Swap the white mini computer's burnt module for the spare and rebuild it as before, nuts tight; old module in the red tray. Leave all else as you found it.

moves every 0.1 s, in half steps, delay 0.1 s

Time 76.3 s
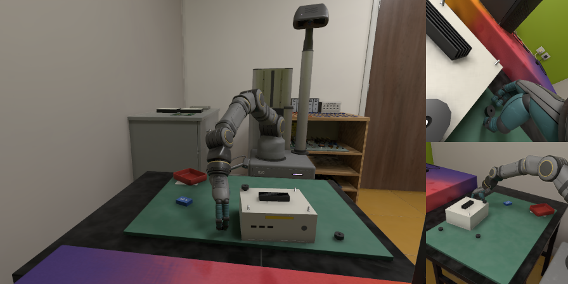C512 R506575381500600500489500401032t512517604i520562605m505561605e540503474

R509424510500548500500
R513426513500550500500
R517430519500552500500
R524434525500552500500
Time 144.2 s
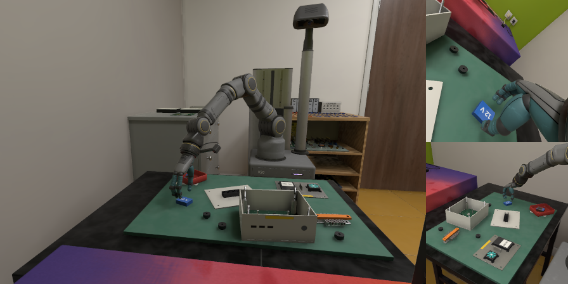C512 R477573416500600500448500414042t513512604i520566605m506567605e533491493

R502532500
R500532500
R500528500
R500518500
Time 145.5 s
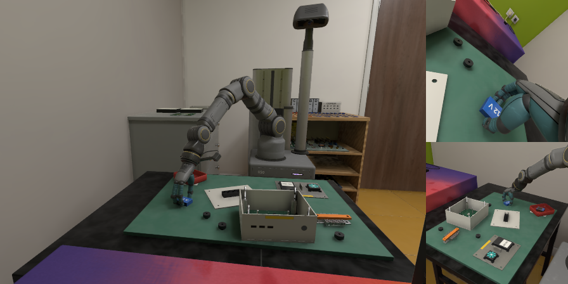C512 R478579416500600500448500414031t513517604i520560605m506561605e531493492

hold
Rt500504499m500499499
Rt501514497i499494498m499495498
Rt502522494i499489497m499491497
Rt502523493i499489497m499490496
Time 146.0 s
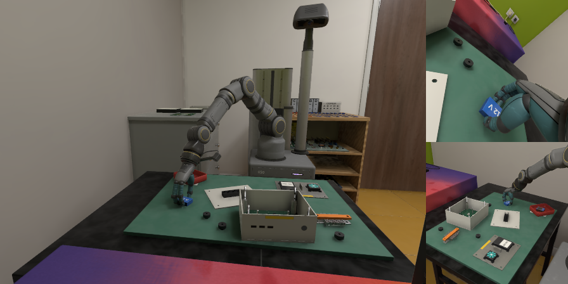C512 R478579416500600500448500414027t513519604i520558605m505559605e531493492

R500496500t502523493i499487497m500488496
R500484500
R502464498500498500500
R506430496500494500500
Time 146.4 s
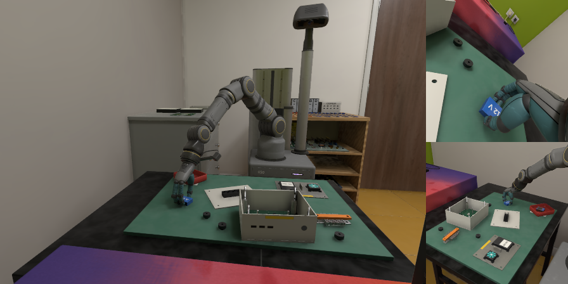C512 R478578416500600500448500414026t513519604i520558605m506558605e532492493

R513398491500488500500t502522494i499489497m499490497
R529374484500482500500t502520494i499490497m499491497
R548366473500478500500t502518495i499491497m499492497
R574376462500476500500t501515496i499492498m499493498
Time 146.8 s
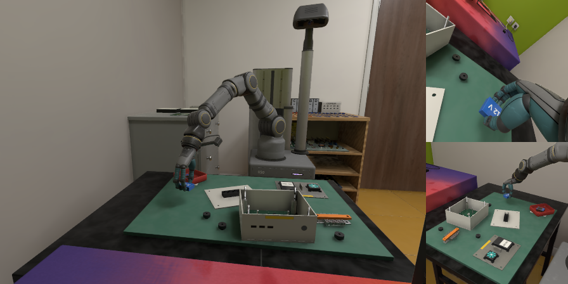C512 R481561414500600500455500411026t513519604i520558605m506558605e536487496

R595394450500476500500t501514497i499493498
R615420441500474500500t501515496m500493498
R624442434500474500500t501517496i499492498
R632464430500474500500t502519495i499491498m500492497
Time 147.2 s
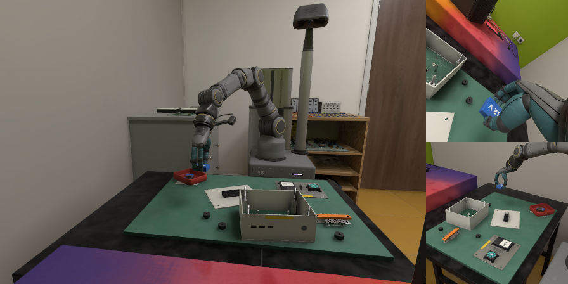C512 R497547406500600500467500406027t513519604i520558605m506558605e543482496

R636478428500476500500t502521493i498489497m499490496
R638490428500476498500
R638496428500476498500t502521494
R636498428500474498500t502523493i499488497m500489496
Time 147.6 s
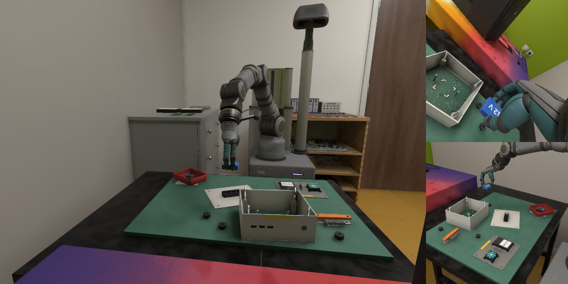C512 R518544395500600500480500402026t513519604i519558605m505558605e549481492

R630502430500476500500
R609514441500480500500
R582532457500486500500t502521494i499489497m500490497
R548570473
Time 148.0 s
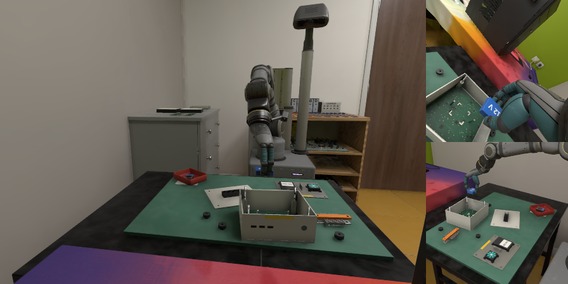C512 R536546385500600500491500400026t513519604i520558605m506558605e552483487

R523604487t502519495i499490497m499491497
R508630496t502518495i499491497m499492497
R502634500t501516496i499492498
R500614502
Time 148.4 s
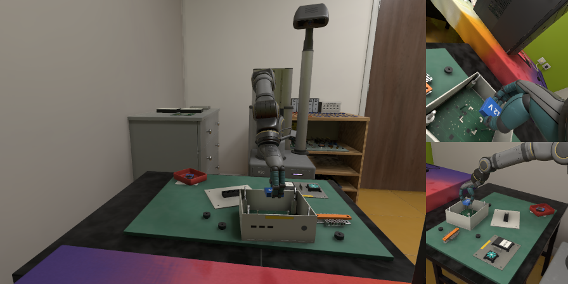C512 R539563383500600500493500400026t513519604i520558605m506558605e551488482

R500586502t502519495i499490498
R500550500t502520495m500491497
R500526500t502521494
Rt502520494
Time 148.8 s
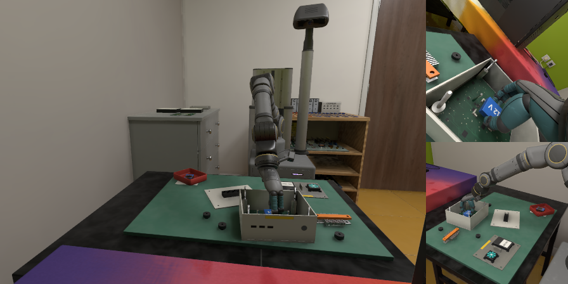C512 R539574384500600500493500400026t513519604i520558605m506558605e549491479

Rt502518495m499492497
Rt502517495i499491497
Rt501516496i499492498
Rm499493498
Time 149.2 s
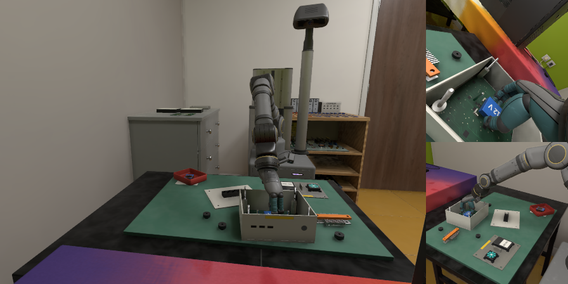C512 R539574384500600500493500400026t513519604i520558605m506558605e549491478

Rt502518495i499491497m500492497
Rt502519495
hold
Rt502522493i498489497m499490496
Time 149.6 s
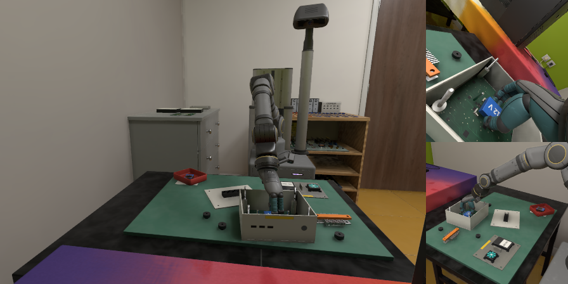C512 R539574384500600500493500400026t513519604i520558605m506558605e549491478

Rt502523493i498488497m499489496
Rt502524492
hold
Rt502523493
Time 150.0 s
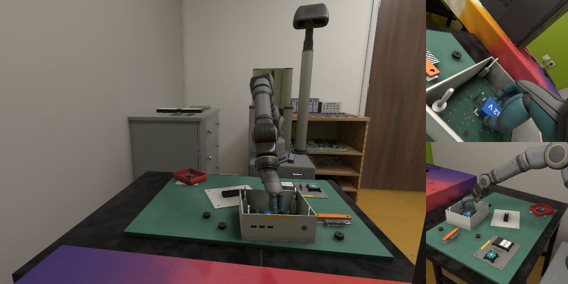C512 R539574384500600500493500400026t513519604i520558605m506558605e549491478

Rt502522493m499490496
Rt502520494i499489497m499491497
R498502500t501519495i499490498
R498506500t501517496i499491498m500492498
R498508500t501516496
R500508500t501515497i499492498m500493498
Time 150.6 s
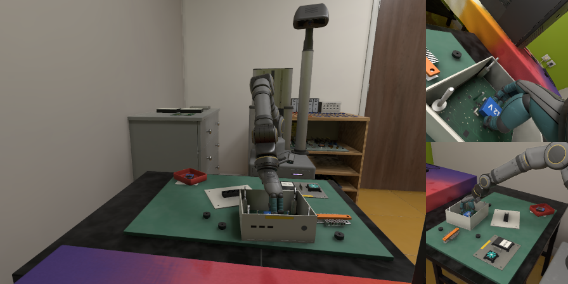C512 R539575384500600500493500400026t513519604i520558605m506558605e549491478

R500506500t501513497i499493498m500494498
R500508500
R500508500t501512497i499494498m499495498
R500510500t501514496i499493498m499494497
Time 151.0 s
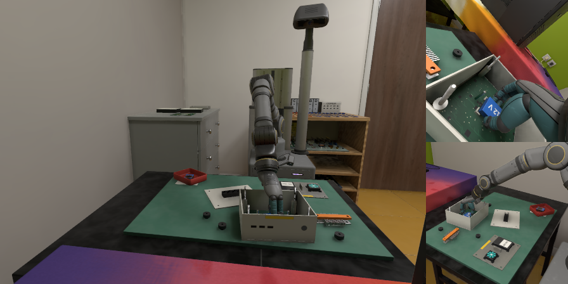C512 R539576384500600500493500400027t513519604i520558605m506558605e549492478

R500510500t501518495i499491498m499492497
R498506500t502523493i499489497m500490496
R498502500t502524493i499488497
Rm500490497
hold
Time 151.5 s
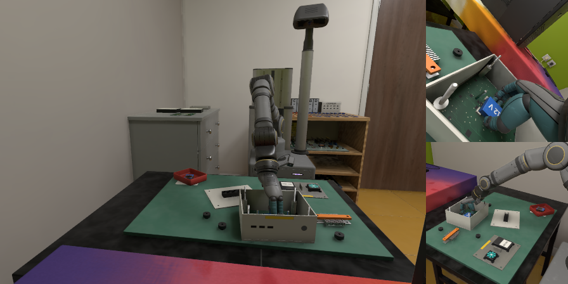C512 R539577383500600500493500400027t513519604i520558605m506558605e549492478

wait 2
R500504500t501512497i499494498m499495498
Rt500499500i500499500m500499500
Ri500501500m500501500
Rt500499500i500502500m500502500
Rt500499500i500502500m500502500
Rt500498500i500503500m500503500
Rt500494500i500506500m500506500
